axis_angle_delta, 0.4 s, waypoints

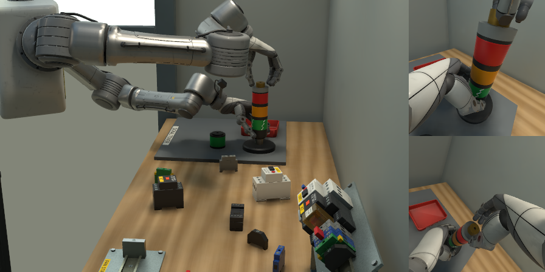R 727 -74 230, 0 0 -100, 98 -20 0, 41, tips 14 22 134, 25 79 136, 6 79 135, -11 80 131. L 726 -73 67, 23 -66 -72, -94 -33 0, 41, tips 14 -23 134, 25 -79 135, 7 -81 135, -11 -74 131. Base. Camera -206 -1614 656, 41 85 -32, 90 -44 -1

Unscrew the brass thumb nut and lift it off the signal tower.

right position: 0.1 0.0 -0.1; rotation: 0.51 0.67 0.54 0.1; gripper: 3.8; thumb: 0.0 0.2 0.0; index: 0.0 -0.3 0.0; middle: 0.0 -0.1 0.0; ring: 0.0 -0.2 0.0
left position: 0.0 0.0 -0.7; rotation: 0.70 0.37 0.61 0.1; gripper: 2.6; thumb: 0.4 -4.0 -1.4; index: -0.3 2.4 -0.7; middle: 0.0 1.5 -0.4; ring: 0.0 0.0 0.0
base: 0.0 0.0 0.0
